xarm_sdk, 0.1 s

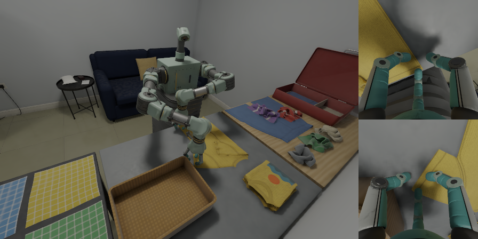R 582 -228 822, 0 0 -100, 55 84 0, 35, tips 0 -26 146, 22 13 147, -22 13 147. L 309 -148 823, 0 0 -100, -2 -100 0, 35, tips 0 26 146, 22 -13 146, -22 -13 147. Base. Camera 946 -623 1492, -64 47 -61, 54 84 8
right.set_servo_cartesian([581.8, -228.0, 821.6, 180.0, 0.0, 146.9])
right.set_gripper_position(211)
right.move_thumb(0.0, -25.9, 146.5)
right.move_index(22.4, 12.5, 146.7)
right.move_middle(-22.0, 12.9, 146.5)
left.set_servo_cartesian([309.4, -147.9, 822.6, 180.0, 0.2, -1.3])
left.set_gripper_position(210)
left.move_thumb(0.0, 26.2, 146.4)
left.move_index(21.8, -12.6, 146.4)
left.move_middle(-22.1, -12.6, 146.6)
base.move(0.0, 0.0, 0.0)

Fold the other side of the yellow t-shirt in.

right.set_servo_cartesian([581.8, -228.3, 821.1, 180.0, 0.0, 146.9])
right.set_gripper_position(213)
right.move_thumb(0.0, -26.1, 146.1)
right.move_index(22.8, 12.6, 146.8)
right.move_middle(-22.1, 12.8, 146.5)
left.set_servo_cartesian([309.8, -147.6, 821.3, 180.0, 0.2, -1.4])
left.set_gripper_position(214)
left.move_thumb(0.0, 26.3, 146.4)
left.move_index(22.1, -12.8, 146.5)
left.move_middle(-22.4, -12.8, 146.7)
base.move(0.0, -0.1, 0.0)
